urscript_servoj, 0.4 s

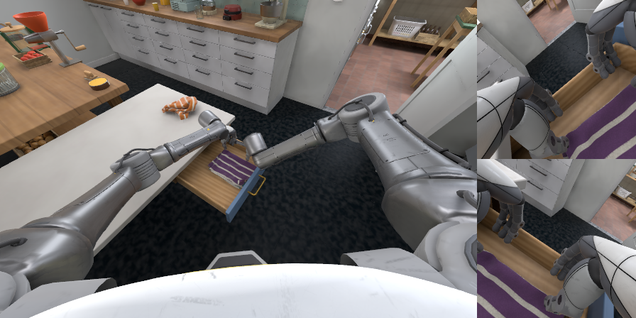R joints 72 38 -110 100 32 -65 141, 649 -110 745, 2 19 -98, 85 -52 -8, 34, tips 14 26 134, 24 76 135, 7 76 135, -11 76 131. L joints 54 17 -60 65 52 -52 9, 733 -4 745, -9 5 -99, -71 70 10, 34, tips 14 -26 134, 25 -75 135, 7 -77 135, -11 -76 132. Torso joints 724. Base. Camera 131 -7 1414, 60 -5 -80, -9 -100 0
servoj([1.2579, 0.6611, -1.9179, 1.7420, 0.5535, -1.1290, 2.4607]) # right
rq_move(171) # right
set_thumb([0.014, 0.026, 0.134]) # right
set_index([0.024, 0.076, 0.135]) # right
set_middle([0.007, 0.076, 0.135]) # right
set_ring([-0.011, 0.076, 0.131]) # right
servoj([0.9497, 0.3042, -1.0417, 1.1368, 0.9068, -0.9117, 0.1602]) # left
rq_move(171) # left
set_thumb([0.014, -0.026, 0.134]) # left
set_index([0.025, -0.075, 0.135]) # left
set_middle([0.007, -0.077, 0.135]) # left
set_ring([-0.011, -0.076, 0.132]) # left
set_torso([0.724])
set_base([0.000, 0.000, 0.0000])

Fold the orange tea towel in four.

servoj([1.3055, 0.6942, -1.9036, 1.8517, 0.5591, -1.2276, 2.4751]) # right
set_thumb([0.014, 0.025, 0.134]) # right
set_index([0.024, 0.075, 0.135]) # right
set_middle([0.007, 0.076, 0.136]) # right
set_ring([-0.011, 0.077, 0.131]) # right
servoj([0.9381, 0.3754, -1.0187, 1.3034, 0.8718, -0.9612, 0.2293]) # left
set_index([0.025, -0.076, 0.135]) # left
set_middle([0.007, -0.076, 0.135]) # left
set_base([0.000, 0.000, -0.0002])
